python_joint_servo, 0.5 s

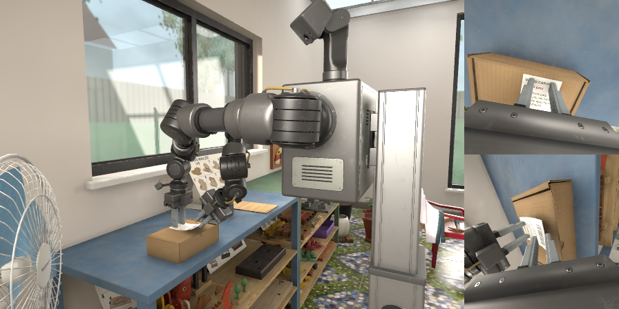R joints 96 -20 -130 106 -79 -41 135, 508 8 101, 72 -1 -70, -70 0 -72, 15. L joints 93 -9 -125 57 -59 18 -19, 609 9 82, 5 -1 -100, 0 -100 1, 30. Torso joints 768. Base. Camera -152 871 447, 52 -85 -10, -86 -52 -1
right.servo_j([1.672, -0.343, -2.261, 1.842, -1.382, -0.724, 2.349])
right.gripper.move(0.015)
left.servo_j([1.628, -0.164, -2.179, 0.997, -1.033, 0.322, -0.325])
left.gripper.move(0.030)
torso.move(0.768)
base.move(0.000, 0.000, 0.000)

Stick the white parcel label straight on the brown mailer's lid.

right.servo_j([1.772, 0.018, -2.215, 2.191, -1.199, -0.783, 2.153])
left.servo_j([1.640, -0.106, -2.123, 1.179, -1.040, 0.222, -0.233])
torso.move(0.766)
